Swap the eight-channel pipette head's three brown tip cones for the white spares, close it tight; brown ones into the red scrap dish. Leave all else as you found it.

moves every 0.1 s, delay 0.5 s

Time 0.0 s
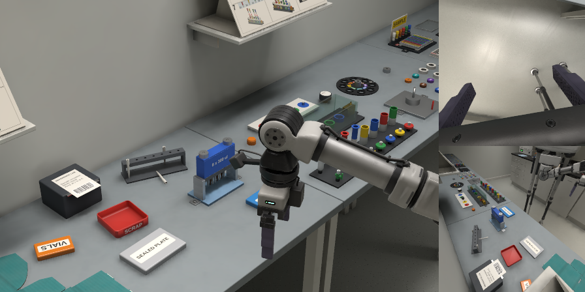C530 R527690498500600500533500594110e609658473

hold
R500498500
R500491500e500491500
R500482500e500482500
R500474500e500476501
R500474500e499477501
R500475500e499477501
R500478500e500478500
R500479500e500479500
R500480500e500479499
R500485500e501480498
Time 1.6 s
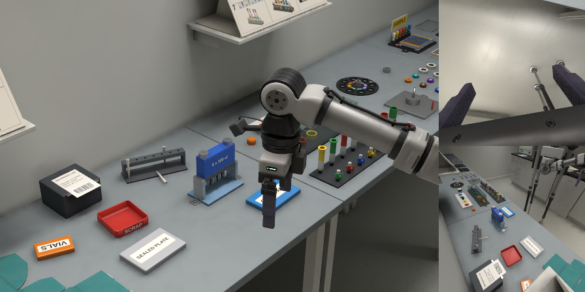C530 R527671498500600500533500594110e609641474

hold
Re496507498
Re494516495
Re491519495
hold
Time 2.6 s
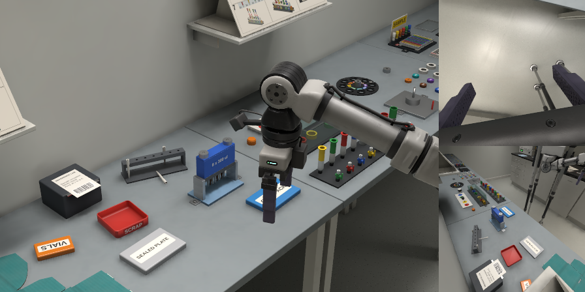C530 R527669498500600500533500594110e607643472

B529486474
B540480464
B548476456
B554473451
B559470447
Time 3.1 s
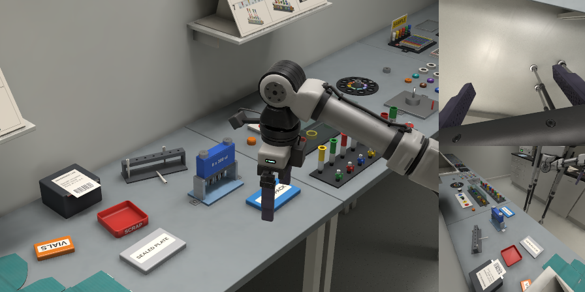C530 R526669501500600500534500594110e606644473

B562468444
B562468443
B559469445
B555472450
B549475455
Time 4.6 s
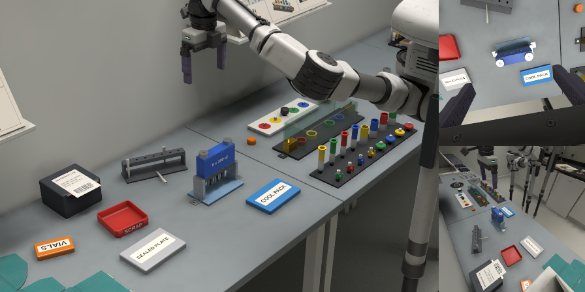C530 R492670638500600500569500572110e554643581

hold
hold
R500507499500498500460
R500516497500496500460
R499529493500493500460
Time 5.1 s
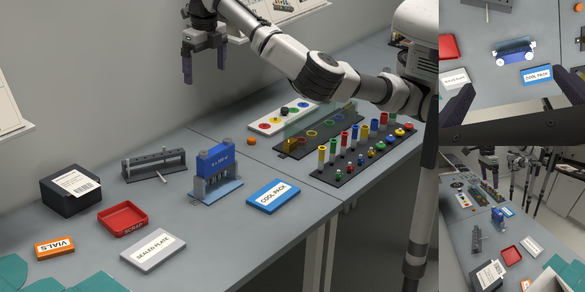C530 R492669637500600500569500573110e554643580

R499539491500491500500e503517484
R499548490500489500460e504520482
R499551489500487500460e504521483
R499552488500487500464
R499549487500487500500
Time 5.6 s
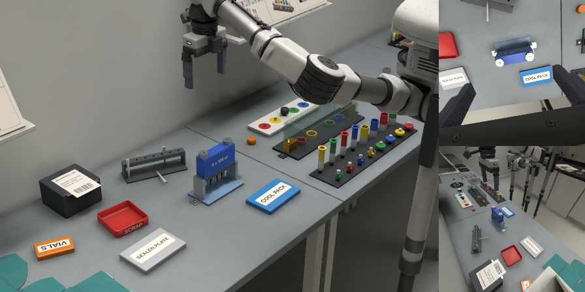C530 R492674636500600500566500575110e554645579

R499542485500489500500
R499534483500490500500e507514487
R499522484500493500500
R499511488500496500500
R500504493500498500500
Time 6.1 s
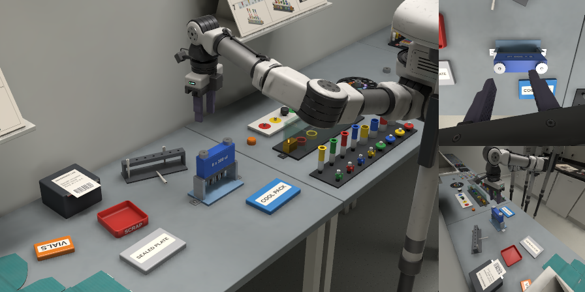C530 R492698631500600500549500587041e556655571

hold
R500500500
hold
R500500500500501500500
R500500500500506500500
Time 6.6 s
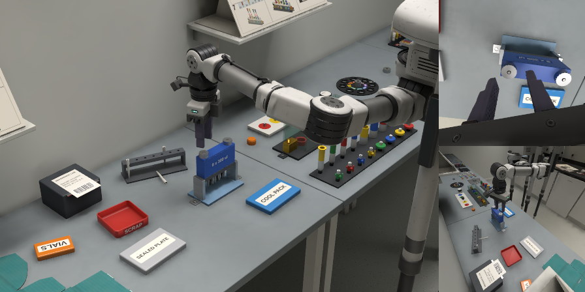C530 R491711624500600500537500593040e559663565

R500501500500513500500
R500501500500524500500
R500502500500533500500e500504499
R500502500500538500500
R500502500500540500500
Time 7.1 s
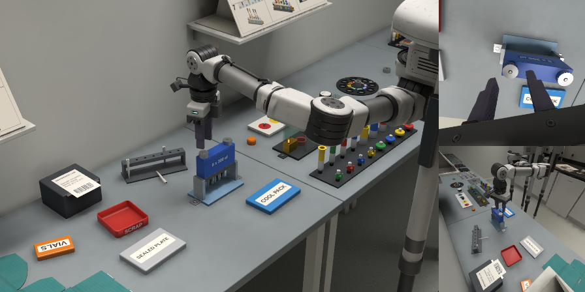C530 R491711623500600500538500593040e559663564

R499502500500540500500e500503500
R499502500500540500500
R500502500500540500500
R500502500500540500500e500504499
R500502500500540500500
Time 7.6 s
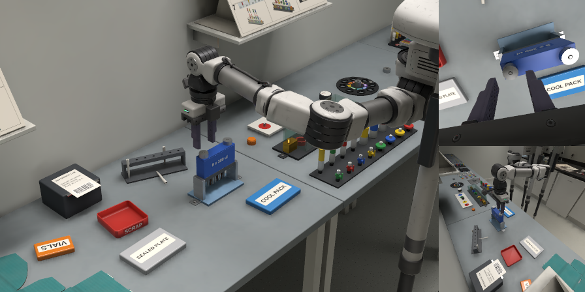C530 R491712623500600500578500563040e559665564

R500502500500540500500
R500503500500541500500e499506500
R499503500500541500500
R499502500500540500500e500501500
R500502500500540500500
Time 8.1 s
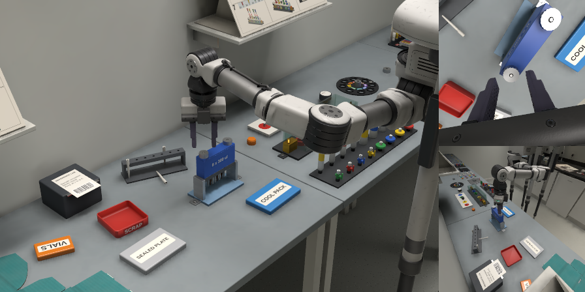C530 R491713623500600500600500497040e558668564

R500502500500540500500
R500502500500540500500e501502499
R500502500500540500500
R500502499500540500500
R500502500500540500500e501503499
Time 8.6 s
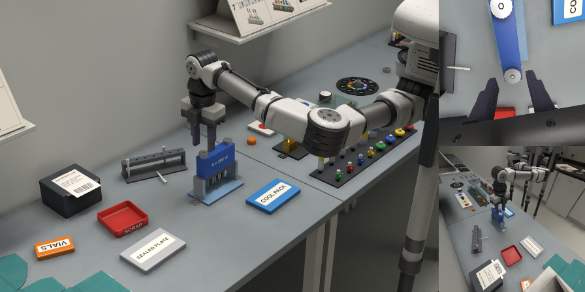C530 R491714623500600500573500432040e558670564

R499503500500540500500
R499503500500539500500
R500503500500536500500e499503500
R500506500500527500500
R500509500500518500500
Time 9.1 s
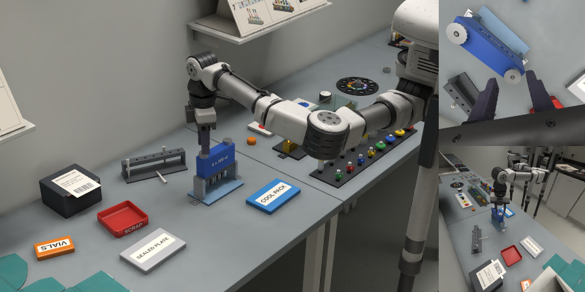C530 R491715623500600500511500401040e558671564

R500511500500509500500
R500507500500503501475
R500503500
hold
R500500500
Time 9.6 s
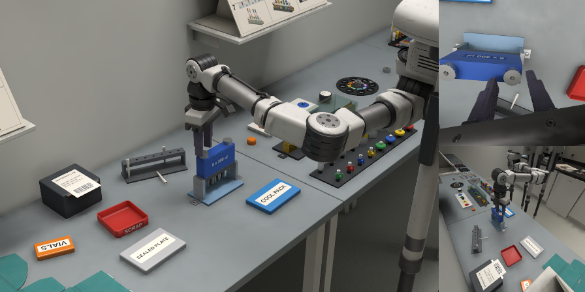C530 R491717623500600500454500411040e557673564

hold
hold
hold
hold
R500500501500476499500e501497500
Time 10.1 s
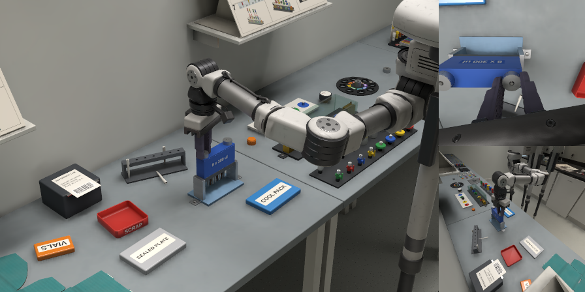C530 R491720623499600500450500413024e558675564

R500500501500451499500
R500500501500438500500e499498501
R500500501501437500500
R500500501501437500500e501497499
R500500501500437500500
R500500501500438500500e500497500
R500500501500438500500
R500500501500437500500e500498500
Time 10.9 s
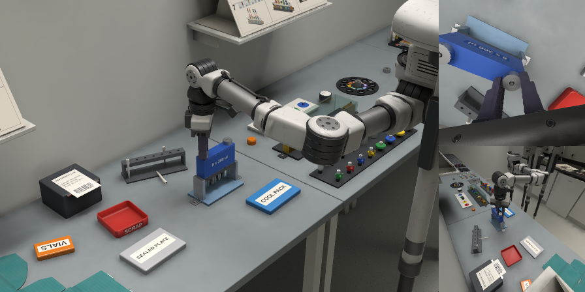C530 R491720623500600500501500400024e558674564

R500500502500437500500e501496500
R500500502500437501500
R500500502500437501500e500499500
R500500502501437500500e501496499
R499500502501437501500
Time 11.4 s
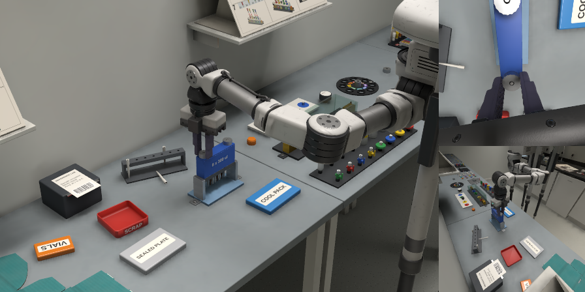C530 R491720623500600500589500455023e558673564

R499500501501438501500
R499500501501438500500e500499500
R499500501500437500500
R499500501500437500500e501494500
R499500501501437501500
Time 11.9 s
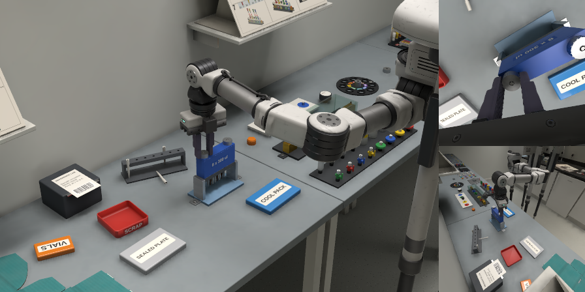C530 R491720623500600500581500559024e558672564

R499500501500437501500e501494500
R499500501500438500500
R499500501501438500500e501494500
R499500501501438500500
R499500500500437501500
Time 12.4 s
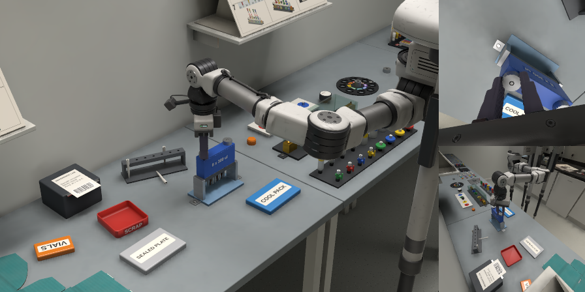C530 R491720623500600500485500599023e558671564

R499500500500438501500e501496499
R500500500500442501510
R500500500500462501509
R500500500500484500500
Re501497500
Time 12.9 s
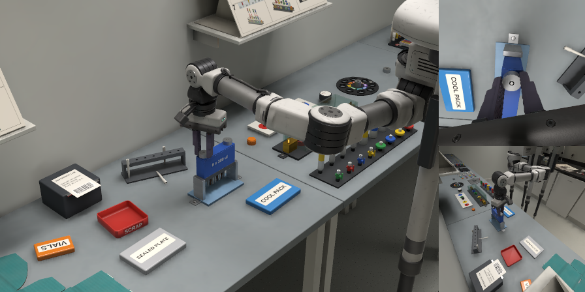C530 R491720623500600500405500532023e559668564

hold
R500500500
hold
hold
R500500500500524500500
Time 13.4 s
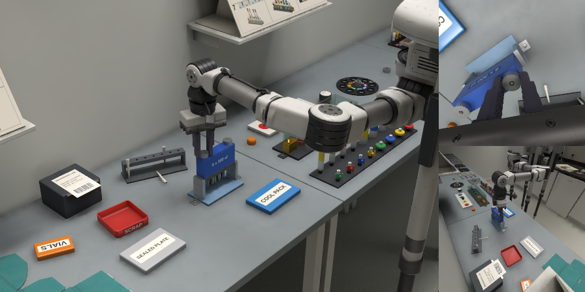C530 R491720623500600500410500456030e559667564

R500500500500549500500e500505499
R500500500500561500500
R500500500500562500500e501502499
R500500500500562500500
R500500500500562500500e499505500
R500500500500562500500
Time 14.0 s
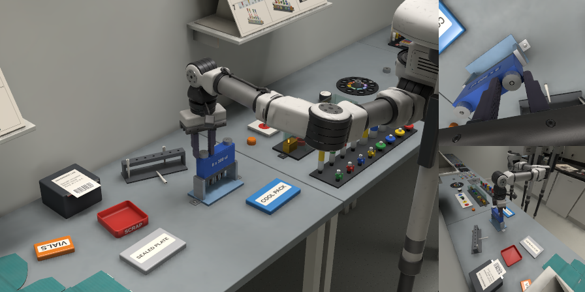C530 R491720623500600500406500466033e559667564

R500501500500563500500e500502500
R500501500500563500500
R500499500499562500500e499502501
R500499500499562500500
R500500500500562500500e500501500
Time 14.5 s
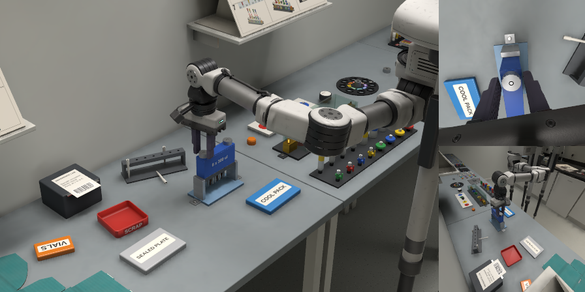C530 R491720623500600500426500567033e559669564

R500501500500562500500
R500500500500562500500e500501500
R500500500500562500500
R500500500500562500500e500501500
R500500500500562500500
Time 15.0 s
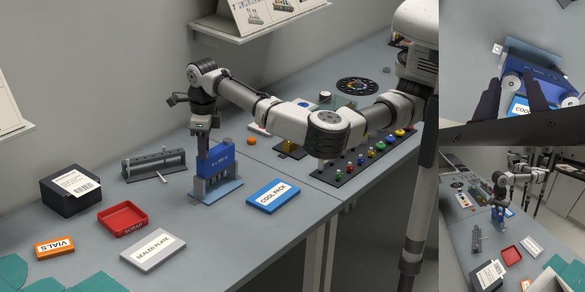C530 R491720623500600500526500597033e558671564

R500499500499562501500e500500500
R500500500500562501500
R500500500500563500500e501502499
R500501500500563500500
R500500500499562500500e500499500
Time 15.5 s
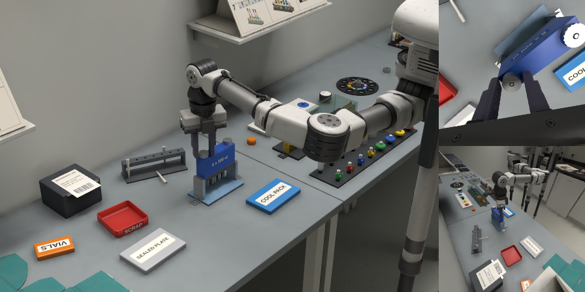C530 R491720623500600500598499521033e558673564

R500500500500562500500
R500500500500562500487e500500500
R500501500500562500500
R500500500499554500500
R500500500500514500500e500500500
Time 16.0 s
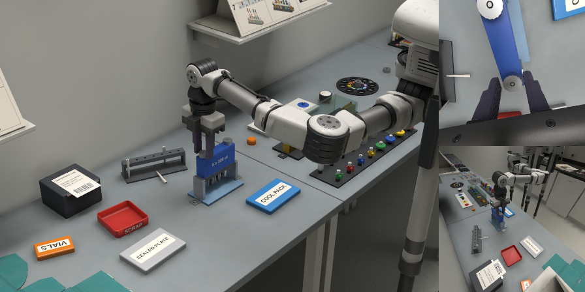C530 R491720623500600500563500423033e558674564

R500500501500469500500
R500500501500443500500e500497500
R500500501501438500493
R500500501501437500504e500497500
R500500501501437500500
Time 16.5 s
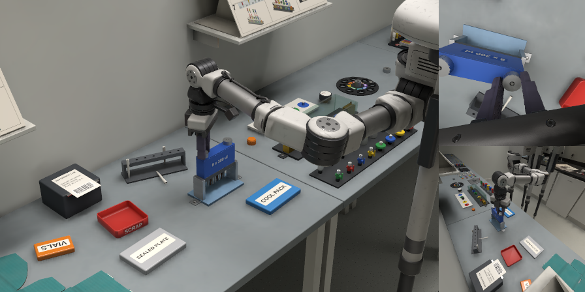C530 R491720623500600500464500407024e558675564

R500500501500438500500e501495500
R500500501500438500500
R500500501500437500500
R500500501501437500500e501497499
R500500501501437500500
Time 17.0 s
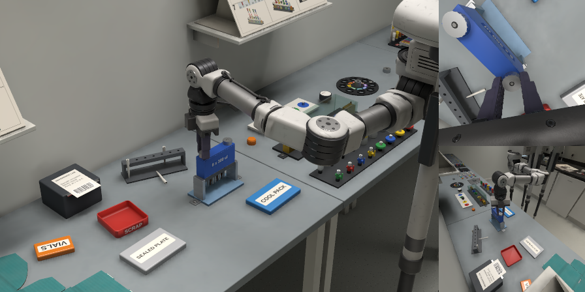C530 R491720623500600500544500410024e558674564

R500500501500438500500
R500500501500438500500e500497500
R500500501500438500500
R500500501500437500500e500496500
R500500501500438500500
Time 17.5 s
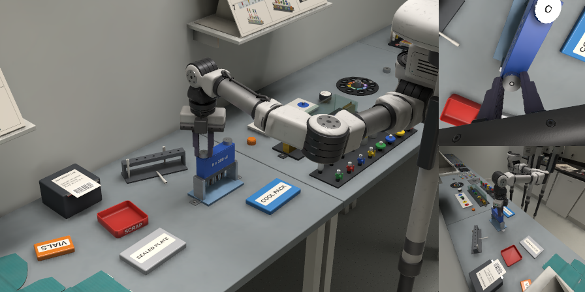C530 R491720623500600500600500498024e558673564

R500500501500438500500e501494500
R500500501500438501500
R500500501500437501500
R500500501501437500500e500496500
R500500501501438500500
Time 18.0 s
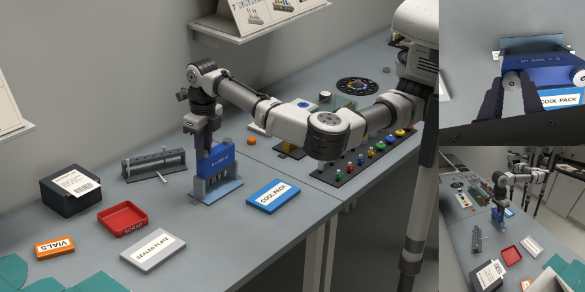C530 R491720623500600500548500588024e558672564

R500500501501438500500e501493500
R500500501500438500500
R500500501500438500500
R500500501501438500500e500496500
R500500501501441501510
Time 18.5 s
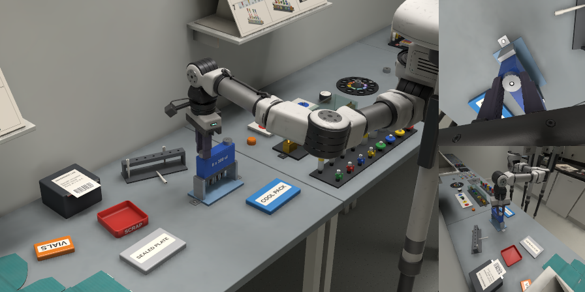C530 R491720623500600500443500582024e558670564

R500500501500461501508
R500500501500484500500
hold
hold
hold
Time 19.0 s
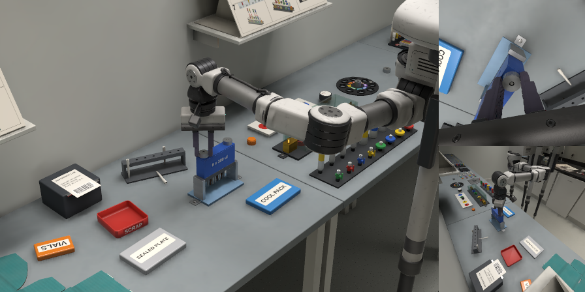C530 R491720623500600500401500488024e559667564

hold
hold
R500500500500525500500e500500500
R500500500500549500500
R500500500500561500500e500503500
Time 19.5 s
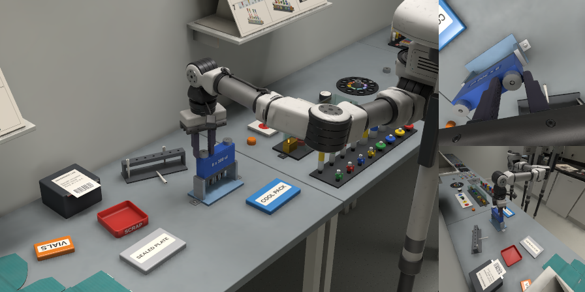C530 R491720623500600500411500455032e559667564

R500500500500562500500
R500500500500562500500e499505500
R500500500500562500500
R500500500499563500500e500501500
R500500500499563500500
R500499500500562500500e500502500
